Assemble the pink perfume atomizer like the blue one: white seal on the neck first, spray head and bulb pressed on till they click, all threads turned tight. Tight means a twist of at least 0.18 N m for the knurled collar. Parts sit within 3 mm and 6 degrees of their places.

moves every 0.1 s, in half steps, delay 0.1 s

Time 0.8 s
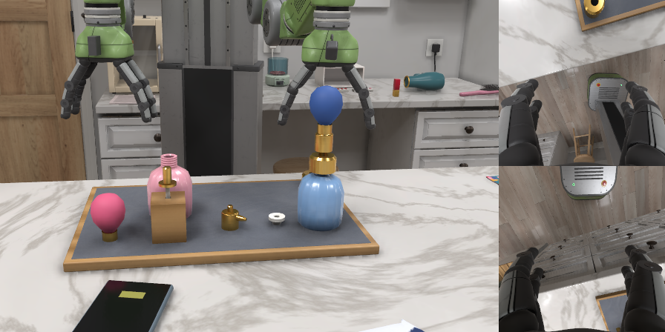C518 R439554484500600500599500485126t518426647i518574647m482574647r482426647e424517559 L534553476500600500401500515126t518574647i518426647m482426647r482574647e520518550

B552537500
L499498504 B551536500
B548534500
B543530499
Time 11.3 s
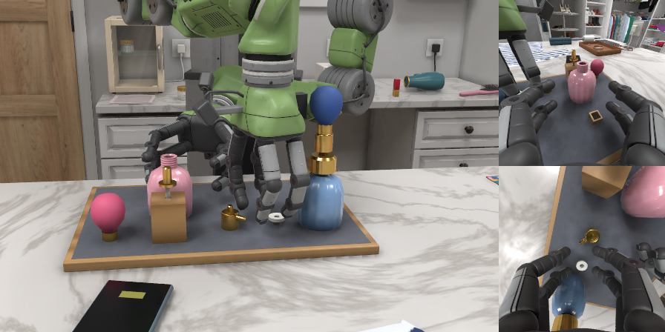C518 R504565407500600500453500588032t518476646i518524647m482524647r482476647e471503477 L476561426476525406403500524079t518547647i518452647m482452647r482548647e550551535

R499516502t500504500i500495500m500495500r500505500 L489512463t500492500i500512500m500512500r500488500
R501512503t500504500i500495500m500495500r500505500 L492510470t500493500i500512500m500512500r500488500
R501508503t500504500i500495500m500495500r500505500 L493508475t500492500i500505500m500505500r500495500
Rt500504500i500495500m500495500r500505500 L495504487t500495500i500505500m500505500r500495500
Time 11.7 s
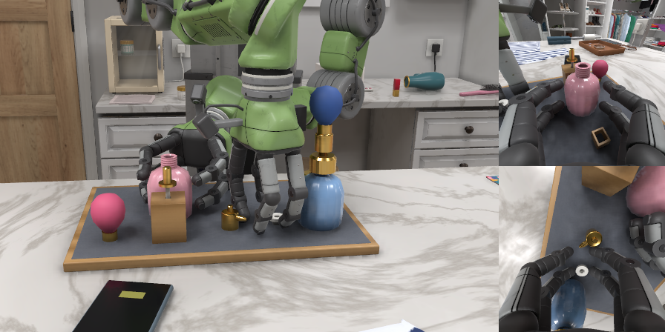C518 R504568407500600500453500588021t518481646i518518647m482518647r482482647e471505477 L474564418476525406403500524057t518538647i518465647m482465647r482535647e544553531

Rt500504501i500494500m500499500r500501500 L497500498t500495500i500501500m500504500r500499500
Rt500504500i500494499 Lt500497499i500505499m500505499r500495499
Rt500505500i500494500 Lt500493498i500511498m500510498r500490498
Rt500506500i500495500 Lt500489497i500517496m500516496r500484496
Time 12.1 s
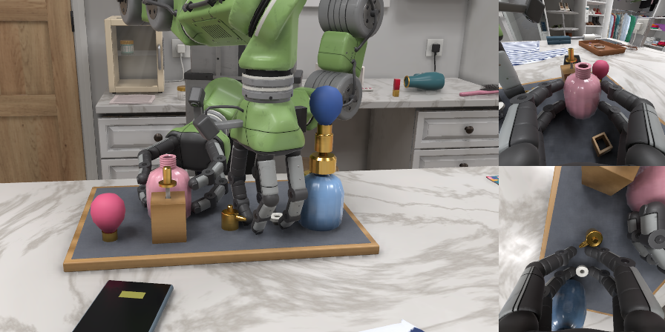C518 R504568407500600500453500588009t518486647i518511646m482517647r482483647e471505477 L474564417476525406403500525053t518535647i518466647m482466647r482534647e543553530

Rt500505500i500495500 Lr500484497
Rt500505500i500495500
Rt500505500
Rt500502499i500497498m500495498r500505498
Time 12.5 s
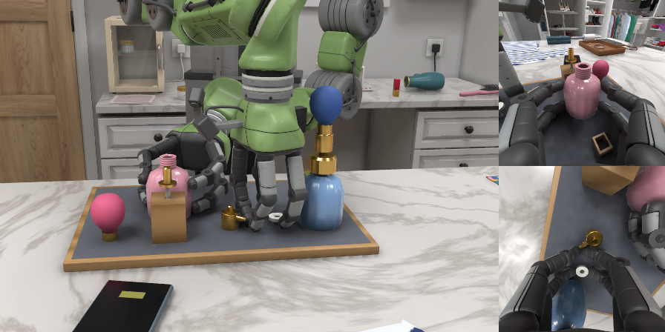C518 R504568407500600500453500588000t518492647i518506647m482517647r482483647e471505477 L474564417476525406403500525051t519534646i518467646m482467646r482533646e543553530

Rt500505497i500492495m500489496r500511496
Rt500508495i500487493m500484494r500516494
Rt500509495i500486493m500484494r500516494
Ri500487494
